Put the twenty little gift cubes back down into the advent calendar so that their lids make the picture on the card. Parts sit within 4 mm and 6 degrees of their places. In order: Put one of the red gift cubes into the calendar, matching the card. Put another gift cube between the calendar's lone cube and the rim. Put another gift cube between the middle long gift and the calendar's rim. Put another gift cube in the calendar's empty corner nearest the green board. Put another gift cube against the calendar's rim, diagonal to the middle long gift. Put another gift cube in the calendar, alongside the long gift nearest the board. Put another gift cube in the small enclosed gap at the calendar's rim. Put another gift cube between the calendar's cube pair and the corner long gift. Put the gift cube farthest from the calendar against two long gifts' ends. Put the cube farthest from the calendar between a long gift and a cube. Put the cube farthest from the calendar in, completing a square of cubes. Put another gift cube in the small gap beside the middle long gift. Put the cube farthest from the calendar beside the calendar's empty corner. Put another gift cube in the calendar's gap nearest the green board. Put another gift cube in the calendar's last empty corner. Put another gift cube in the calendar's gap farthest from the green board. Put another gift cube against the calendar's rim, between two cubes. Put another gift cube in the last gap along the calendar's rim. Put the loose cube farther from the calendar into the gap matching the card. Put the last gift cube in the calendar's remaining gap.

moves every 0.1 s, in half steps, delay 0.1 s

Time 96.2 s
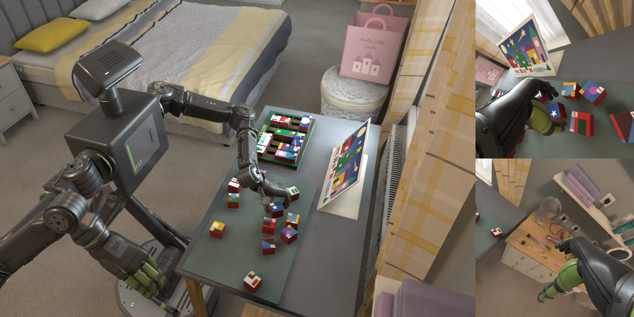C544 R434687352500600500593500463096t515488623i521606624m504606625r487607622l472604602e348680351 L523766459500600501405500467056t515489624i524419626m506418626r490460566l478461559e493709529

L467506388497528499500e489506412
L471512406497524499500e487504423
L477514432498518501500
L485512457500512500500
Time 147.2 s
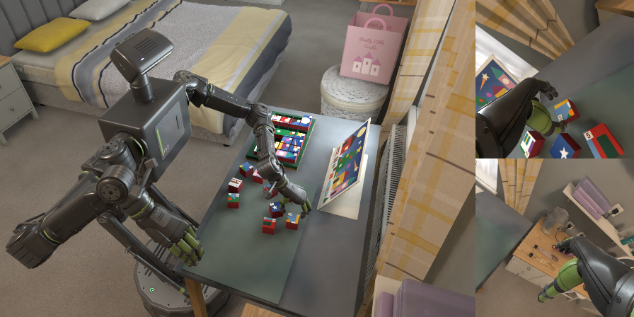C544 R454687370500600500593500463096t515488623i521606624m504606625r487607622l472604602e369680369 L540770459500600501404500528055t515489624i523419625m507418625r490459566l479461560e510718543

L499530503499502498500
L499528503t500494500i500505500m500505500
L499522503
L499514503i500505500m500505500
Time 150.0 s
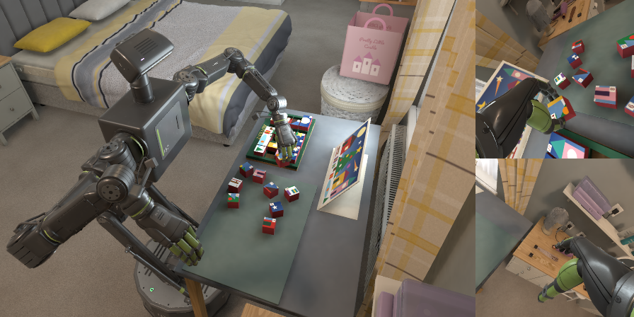C544 R454687370500600500593500463096t515488623i521606624m504606625r487607622l472604602e369680369 L536761531503600494473507596041t515482624i524426626m506426625r490457556l478458551e484691610

L493498613499546496500
L492498621498550494500
L491500628498554494500
L492506621500550494500
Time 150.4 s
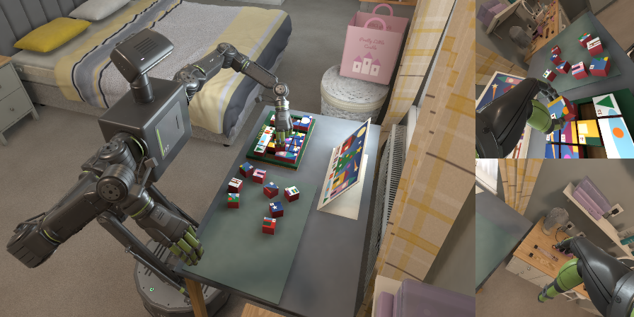C544 R454687370500600500593500463096t515488623i521606624m504606625r487607622l472604602e369680369 L534761556505600491507508599041t515482624i524426626m506426625r490457556l478458551e477687615

L493508608500544496500
L493510580501534497500
L495508553501522497500
L497506525502512499500
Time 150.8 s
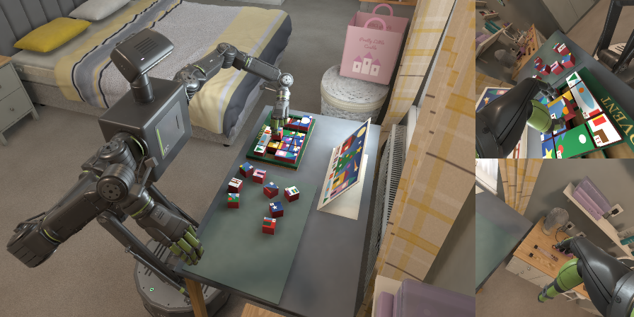C544 R454687370500600500593500463096t515488623i521606624m504606625r487607622l472604602e369680369 L533763577505599489535509593041t515482624i524426626m506426625r490457556l478458551e476687615

hold
hold
hold
hold
hold
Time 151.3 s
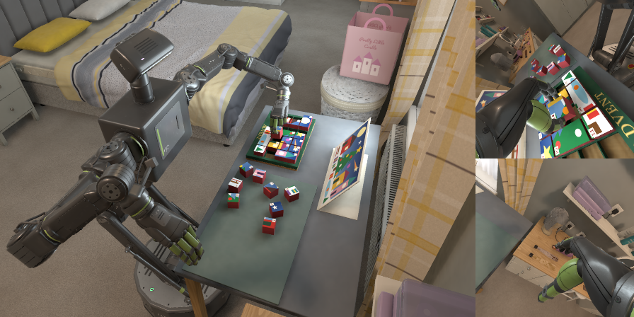C544 R454687370500600500593500463096t515488623i521606624m504606625r487607622l472604602e369680369 L533764579505599490538508592041t515482624i524426626m506426625r490457556l478458551e477688614

hold
L499498498
Lt500485497
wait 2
L500512496503500501500
L502526493505498502500
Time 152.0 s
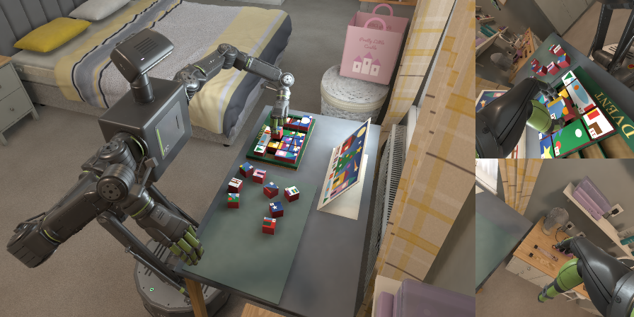C544 R454687370500600500593500463096t515488623i521606624m504606625r487607622l472604602e369680369 L533764578505599490538508592041t514482624i524427626m506426625r490457556l478458551e477688614

L502530493505498502500
L501526497
L499520503
L496514506
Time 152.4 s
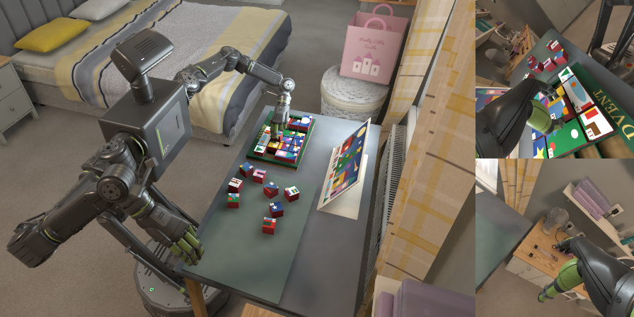C544 R454687370500600500593500463096t515488623i521606624m504606625r487607622l472604602e369680369 L533770578503600493537506593041t514482624i524427626m506426625r490457556l478458551e479690613

L496510506
L498508505
L499506498508500503500
L502504493513500506500
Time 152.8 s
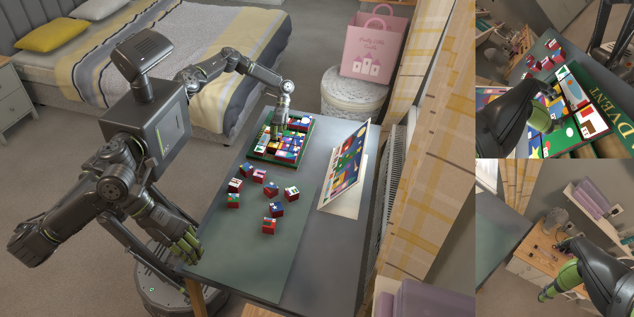C544 R454687370500600500593500463096t515488623i521606624m504606625r487607622l472604602e369680369 L533773579503600493537505593041t514482624i524426626m506426625r490457556l478458551e480691612

L503504490516500507500
L504502490513500506500
L502500493508500503500e512496493
hold
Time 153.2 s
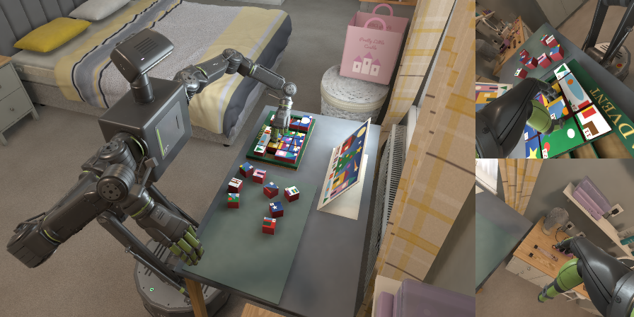C544 R454687370500600500593500463096t515488623i521606624m504606625r487607622l472604602e369680369 L534774577499600503537498593041t514482624i524427625m506426625r490457556l478458551e482692611

Lt502485498i499507499m500506499
hold
Lt502488498i500505499m500504499
L500500500t500496500i500502500m500501500
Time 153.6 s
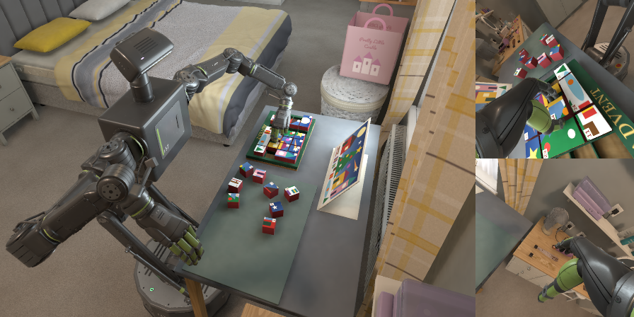C544 R454687370500600500593500463096t515488623i521606624m504606625r487607622l472604602e368680369 L534774577499600503537497593041t514483624i523427625m506427625r490457556l478458551e483691610

Lt500501500i500499500m500499500
Lt500503500i500497500m500497500
Lt500503500i500496500m500496500
Li500496500
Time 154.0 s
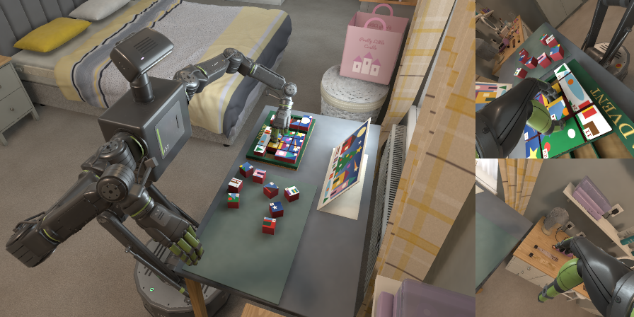C544 R454687370500600500593500463096t515488623i521606624m504606625r487607622l472604602e368680369 L534774577499600503537497593045t514486624i524427625m506425625r490457556l478458551e483692610

Li500496500m500497500
Lt500499500i500495501m500497500
L499498498t500502499i500490500m500493500r500501501l500501501
L499488496i500488500m500492500r500503503
L498476494t501502500i500487500m500492500r500502506l500501504
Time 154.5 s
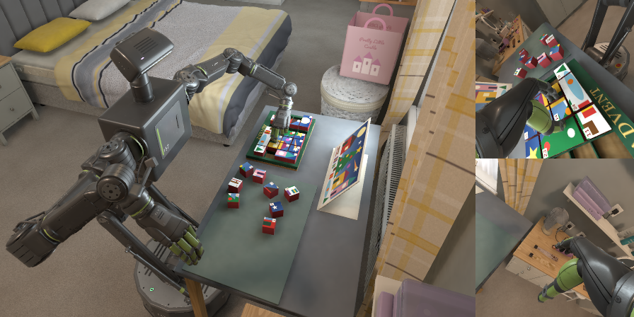C544 R454687370500600500593500463096t515488623i521606624m504606625r487607622l472604602e369680369 L534774578499600503537497593048t514487624i523426625m506423625r490458556l478458551e483691610

L496468484i500498500m500498500l501501503
L494466468i500503500m500501500r500500503l501501506
L490474437500498500500m500502500r500500502
L488482410t500499500r500500502l500501504
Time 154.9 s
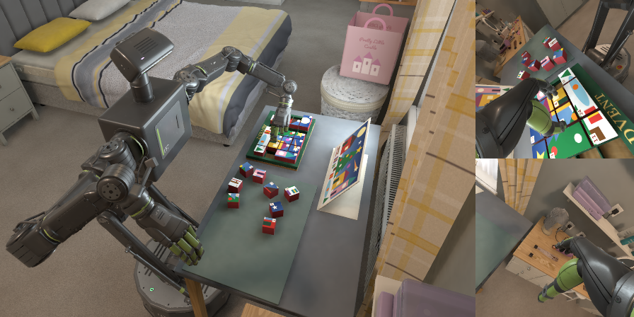C544 R454687370500600500593500463096t515488623i521606624m504606625r487607622l472604602e368680369 L533768574499600504537497593058t515489624i524416625m506416625r490460562l479460555e481690612

L484490390500498500500i500501500r500500502l500500502
L484496379498496501500r500500502
L484498377497496499500r500500502
L483498376497496499500
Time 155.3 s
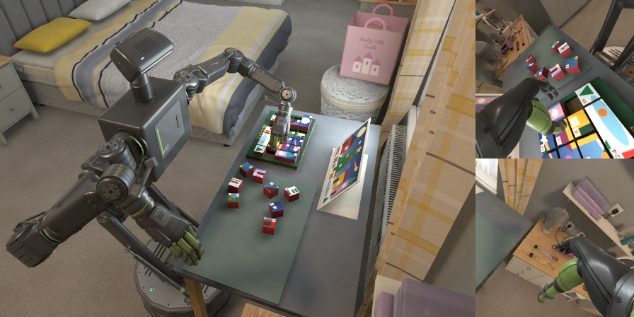C544 R454687370500600500593500463096t515488623i521606624m504606625r487607622l472604602e369680369 L530766551499600504535497594056t515488624i523418625m506417625r490460565l478461559e485691609

L483498376e545516461
L481498376497496499500e550516452
L483498376e551518445
L481498376497496499500
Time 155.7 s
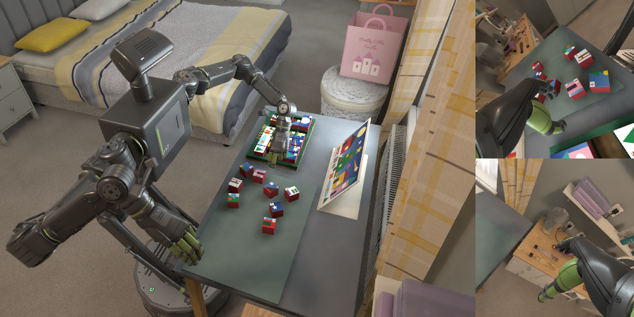C544 R454687370500600500593500463096t515488623i521606624m504606625r487607622l472604602e369680369 L527766524500600502532498595056t515488624i523418625m506417625r490460566l478461559e494695601

L484496377
L482498378500496500500
L482498378499496498500
L484498377497496499500e544512410
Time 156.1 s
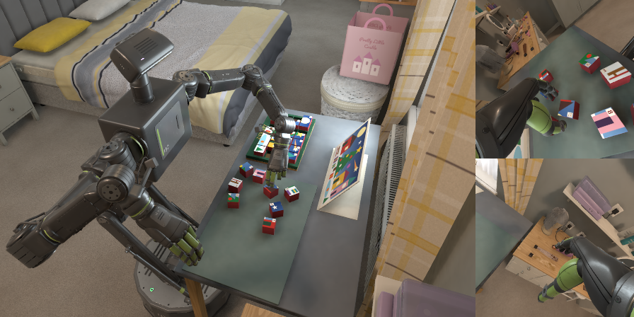C544 R454687370500600500593500463096t515488623i521606624m504606625r487607622l472604602e369680369 L523766497499600502530498595056t515488624i523418625m506417625r490460566l478461559e505700585

L481500376e540510400
L483502380497496499500e532512397
L483508393e521514408
L487512406
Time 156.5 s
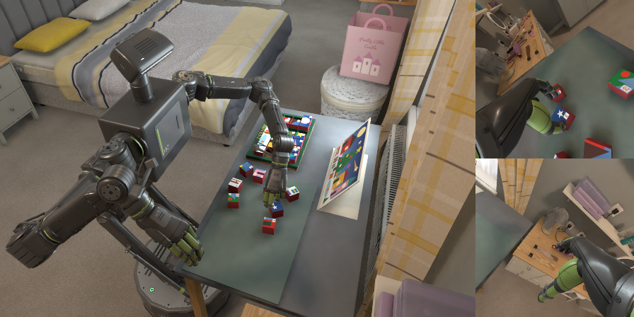C544 R454687370500600500593500463096t515488623i521606624m504606625r487607622l472604602e368680369 L519767470500600501528499596056t515488624i523418625m506417625r490460566l478461559e513703564

L491514433499498498500
L494512457
L497506482497498499500
L499500496
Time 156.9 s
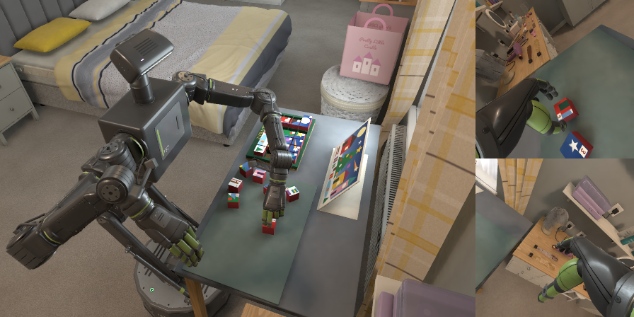C544 R454687369500600500593500463096t515488623i521606624m504606625r487607622l472604602e369680369 L517770454500600501526499596056t515488624i523418625m506417625r490460566l478461559e515706549

hold
hold
hold
hold
hold
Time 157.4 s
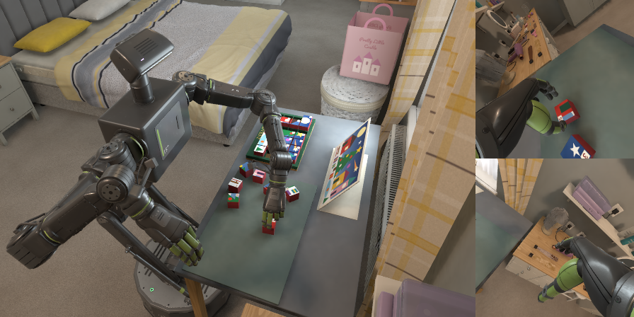C544 R454687370500600500593500463096t515488623i521606624m504606625r487607622l472604602e369680369 L517770453500600500526500597056t515488624i523418625m506417625r490460566l478461559e515706549

L500498504
hold
hold
hold
L499510503
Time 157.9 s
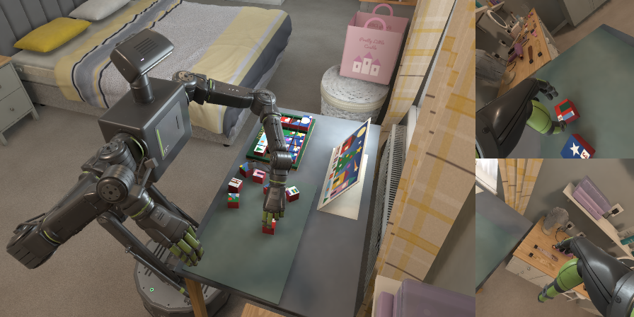C544 R454687370500600500593500463096t515488623i521606624m504606625r487607622l472604602e369680369 L517770454500600500526500597056t515488624i523418625m506417625r490460566l478461559e515706549

L500524504
L500532504
L499528503t500495500i500505500m500505500
L498520501
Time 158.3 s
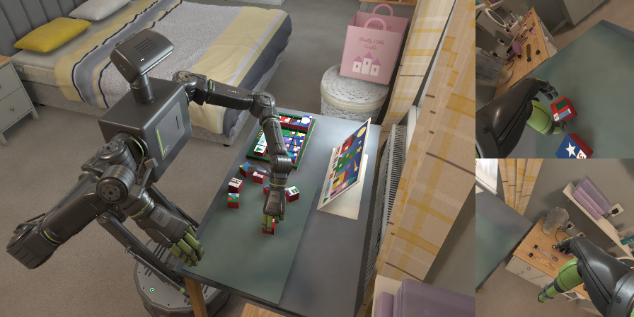C544 R454687370500600500593500463096t515488623i521606624m504606625r487607622l472604602e369680369 L517775454500600500526500597055t515488624i523418625m506418625r490460566l478461559e514709549

L499512503t500495500i500505500
L499504503t500496500i500505500m500504500
Lt500496500m500504500
Lt500501500i500499500m500504500
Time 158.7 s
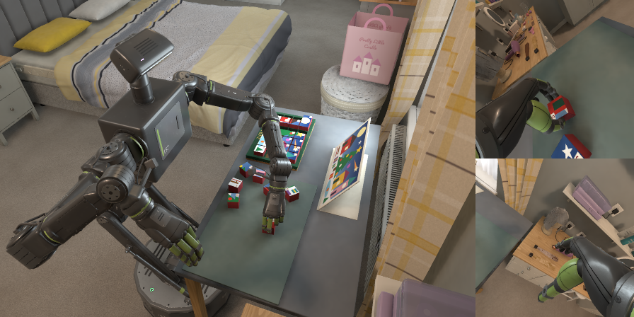C544 R454687370500600500593500463096t515488623i521606624m504606625r487607622l472604602e369680369 L517778454500600500526500597044t515483624i524424625m506424625r490460566l478461559e513711548

Lt500499500i500501500m500500501
Lt501492499i500504500m500502500r500500499l501500499
Lt501486498i500507499m500504499r500500497l501500497
Lt501485498i499507499m500506498
Lt501485498i499508499m500508498r500500497l500500497
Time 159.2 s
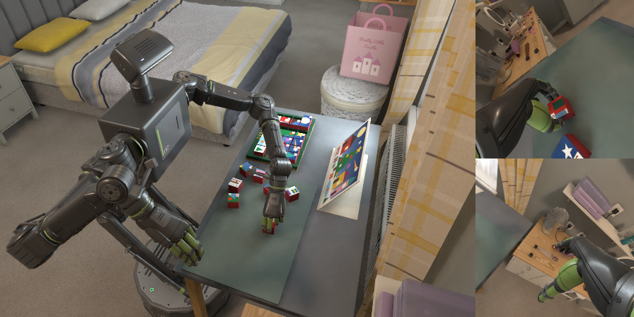C544 R454687370500600500593500463096t515488623i521606624m504606625r487607622l472604602e369680369 L517778454500600500526500597041t515481624i524425625m506425625r490460564l479460557e513711548

Lr500500497
Lt501486497l500500498
Lr500500497l501499498
L499496503
L499484503r500499497l500499498
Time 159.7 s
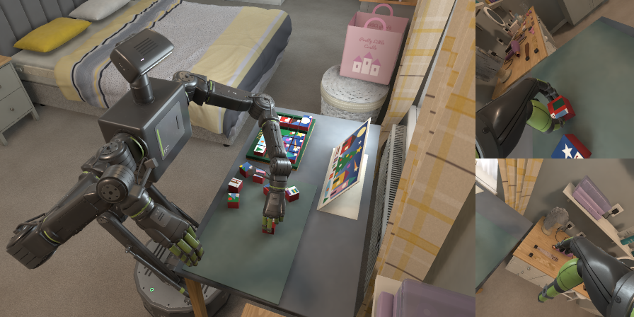C544 R454687370500600500593500463096t515488623i521606624m504606625r487607622l472604602e369680369 L517778454500600500526499597041t515481624i524425626m506425625r490460560l479460554e513711548

L501466502
L501448502e510468504
L499438503r500499499l500499498
L497440503
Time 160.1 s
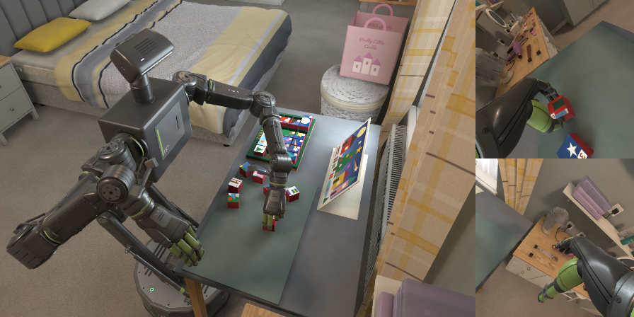C544 R454687370500600500593500463096t515488623i521606624m504606625r487607622l472604602e369680369 L517772454501600500526500597041t515481624i524425626m506425625r490459557l479459552e514707549

L497448503
L499468503r499499499
L499488503
hold
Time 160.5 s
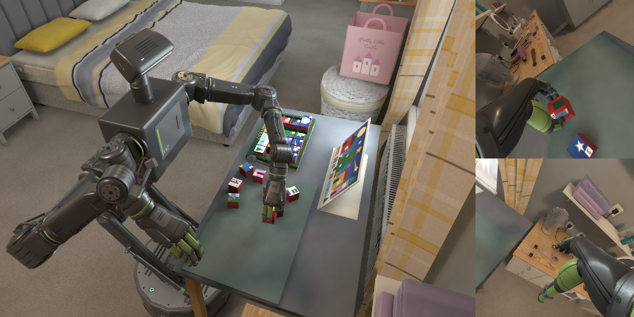C544 R454687370500600500593500463096t515488623i521606624m504606625r487607622l472604602e369680369 L517762454501600500526500597041t515481624i524425626m506425625r490458557l478458551e516702551

hold
B500504500
B500513500
L500498504 B500527500
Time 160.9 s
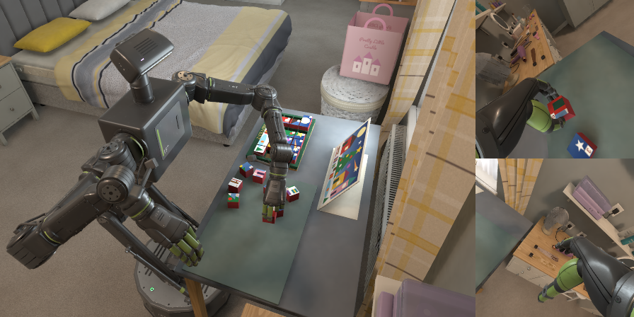C544 R454687370500600500593500463096t515488623i521606624m504606625r487607622l472604602e369680370 L517762455501600501526499597041t515481624i524425626m506425625r490458556l478458551e516702551

B500541500
B500551500
B500558500
B500561500
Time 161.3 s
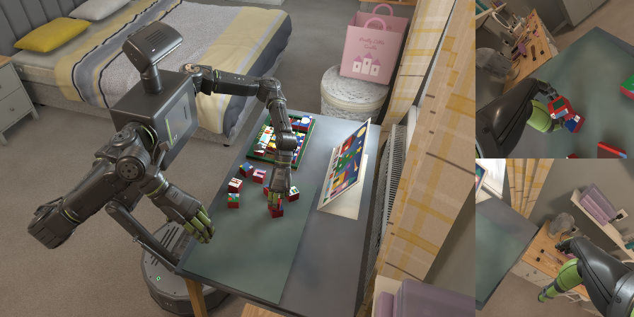C544 R461687388500600500593500463096t515488623i521606624m504606625r487607622l472604602e375680384 L524762473500600500526500597041t515481624i524425626m506425625r490458556l478458551e521702567

B500559500
B500552500
B500542500
B500531500
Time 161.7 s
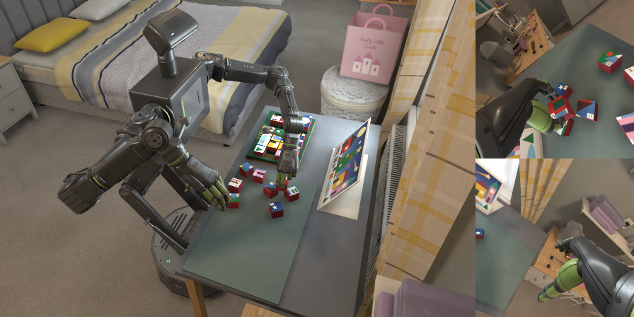C544 R470686411500600500593500463096t515488623i521606624m504606625r487607622l472604602e384680408 L533762495500600500526500597041t515481624i524425626m506425625r490458556l478458551e531702589

B500517500
hold
hold
hold
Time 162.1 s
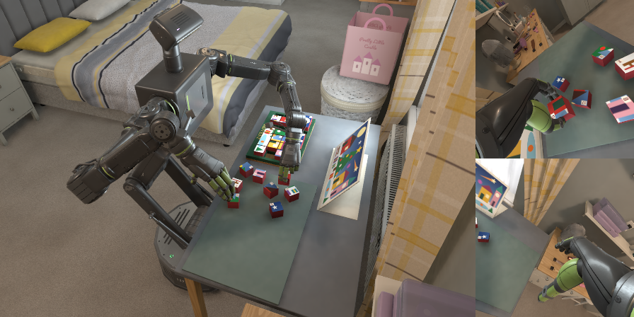C544 R472687417500600500593500463096t515488623i521606624m504606625r487607622l472604602e387680416 L535762501500600500526500597041t515481624i524425626m506425625r490458556l478458551e534702597

hold
hold
hold
hold
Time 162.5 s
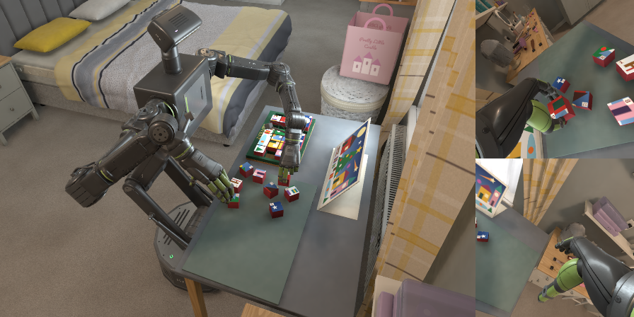C544 R472687416500600500593500463096t515488623i521606624m504606625r487607622l472604602e387680415 L535762500500600500526500597041t515481624i524425626m506425625r490458556l478458551e534702597

hold
hold
hold
L501498519
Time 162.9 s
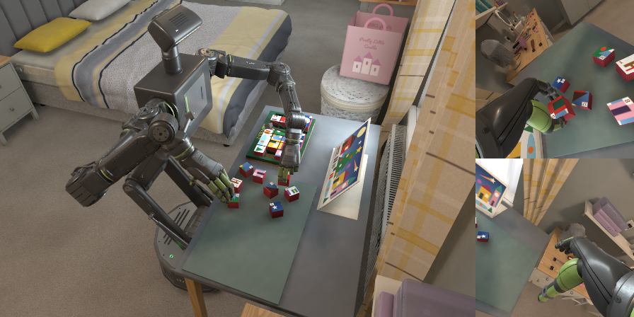C544 R472687416500600500593500463096t515488623i521606624m504606625r487607622l472604602e387680416 L535762500500600500526500597041t515481624i524425626m506425625r490458556l478458551e534702597

L503498540
L508498568497502499500
L512498594497504499500
L513498613497504499500
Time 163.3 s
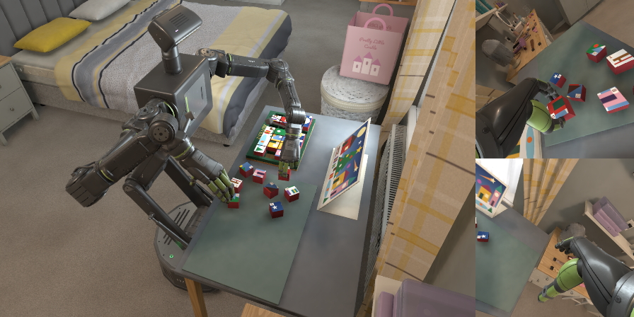C544 R472687416500600500593500463096t515488623i521606624m504606625r487607622l472604602e387680415 L537762510501600499527500596041t515481624i524425626m506425625r490458556l478458551e533702604

L513498624497504499500e465488606
L513498626496504500500e456486606
L514498628e449484600
L515500630497504499500e444482593
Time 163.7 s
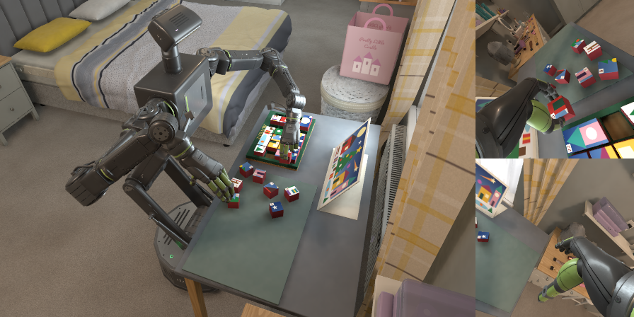C544 R472687416500600500593500463096t515488623i521606624m504606625r487607622l472604602e387680416 L540761536502600496529503596041t515481624i524425626m506425625r490458556l478458551e526700627

L516498627497504499500e444478580
L513500626497504499500
L514498628497504499500
L513500626497504499500
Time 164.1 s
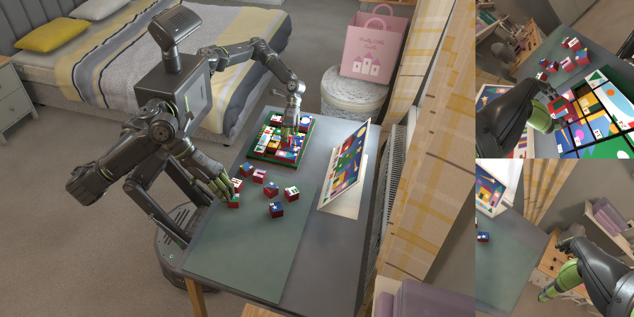C544 R472687416500600500593500463096t515488623i521606624m504606625r487607622l472604602e387680415 L543761564503600494532505595041t515481624i524425626m506425625r490458556l478458551e513696646

L516500627497504499500
L516500627499504498500
L515498625499504498500
L515500625497504499500
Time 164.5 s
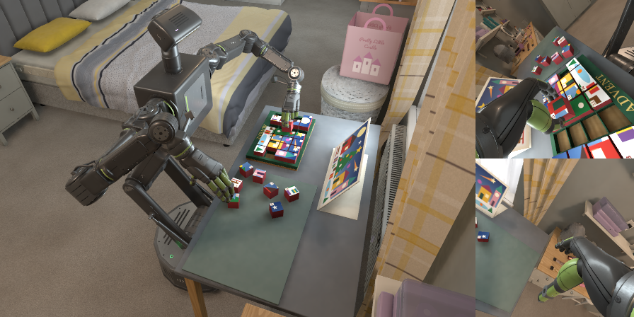C544 R472687416500600500593500463096t515488623i521606624m504606625r487607622l472604602e387680415 L547761591504600492534506594041t515481624i524425626m506425625r490458556l478458551e501691656

L515502625497504499500
L513506615497504499500
L512508596
L508508570499502498500
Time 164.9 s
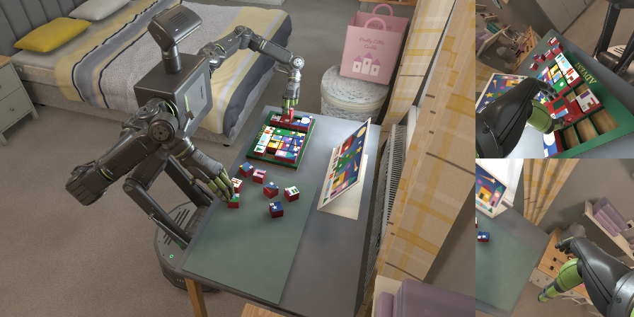C544 R472687416500600500593500463096t515488623i521606624m504606625r487607622l472604602e387680415 L550762616504599489537508593041t515481624i524425626m506425625r490458556l478458551e495688660

L504506543
L503502523
hold
hold
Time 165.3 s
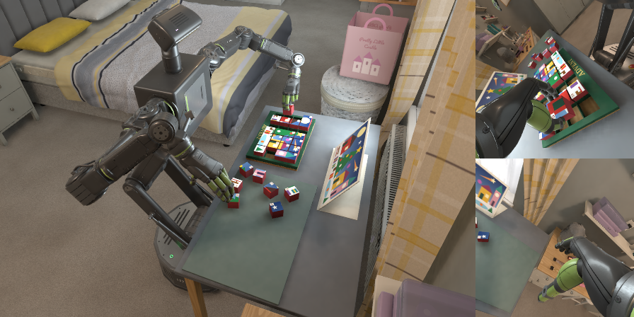C544 R472687416500600500593500463096t515488623i521606624m504606625r487607622l472604602e387680415 L551764625505599489537509592041t515481624i524425626m506425625r490458556l478458551e495688660

hold
hold
hold
L499500496
hold
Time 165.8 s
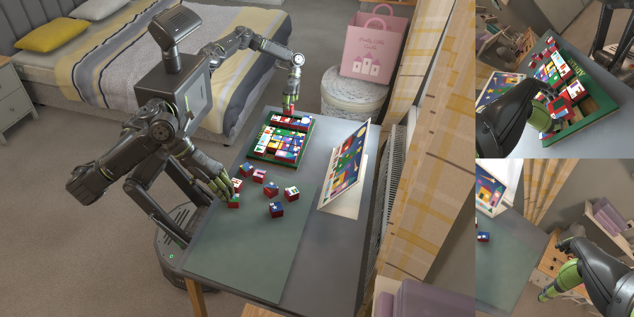C544 R472687416500600500593500463096t515488623i521606624m504606625r487607622l472604602e387680415 L552764625505599489537508592041t515481624i524425626m506425625r490458556l478458551e495688660

hold
hold
L499512498503500501500
L501526497503498503500
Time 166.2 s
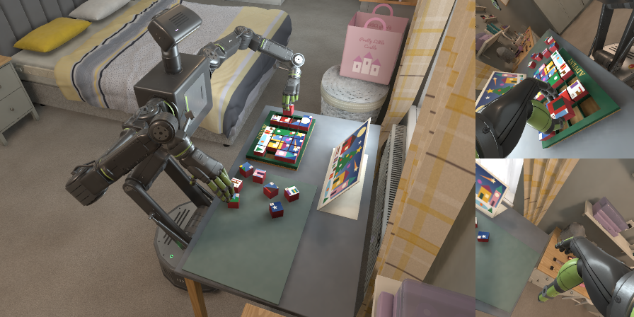C544 R472687416500600500593500463096t515488623i521606624m504606625r487607622l472604602e387680415 L551764624505599489537508592041t515481624i524425626m506425625r490458556l478458551e495688660

L501530497501498504500
L500526500501500502500
L499520503
L496514506
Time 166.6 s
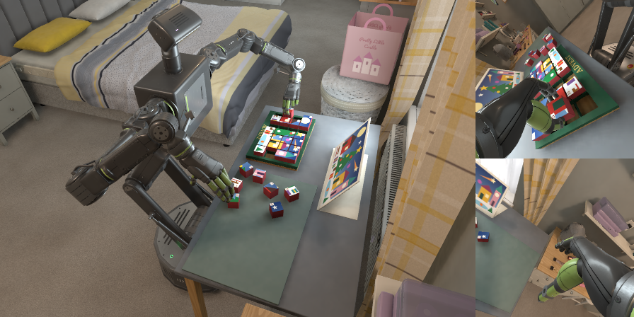C544 R472687416500600500593500463096t515488623i521606624m504606625r487607622l472604602e387680415 L552770624503600491537508593041t515481624i524425626m506425625r490458556l478458551e497691659

L494510507
L495508504
L499506498508500503500
L503504492513500506500
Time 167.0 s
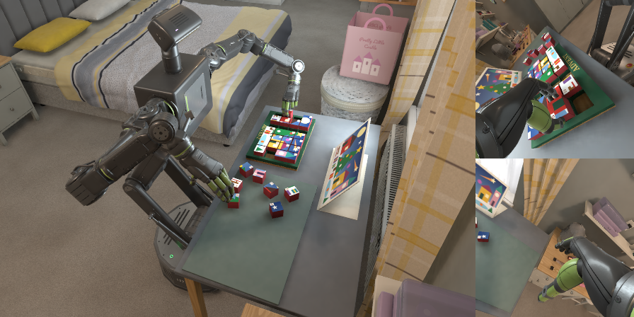C544 R472687416500600500593500463096t515488623i521606624m504606625r487607622l472604602e387680415 L551773625503600491537507593041t515481624i524426626m506425625r490458556l478458551e498692658

L504502490516500507500e518498491
L503502490513500506500
L502498493508500503500
hold
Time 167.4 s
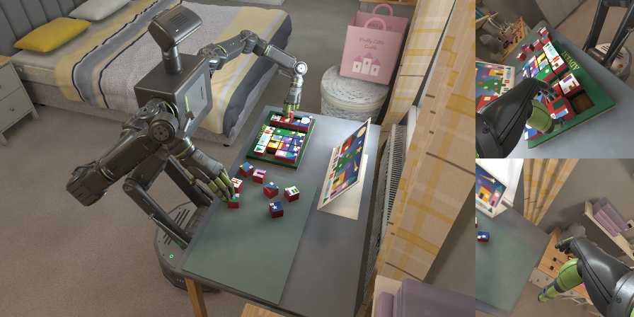C544 R472687416500600500593500463096t515488623i521606624m504606625r487607622l472604602e387680415 L552774624498600501537499593041t515481624i524426625m506426625r490458556l478458551e501692657

hold
L500500500t501489498i500506499m500505498r500499500
Lt500496500i500502500m500502500
Lt500501500i500499500m500499500r500501500
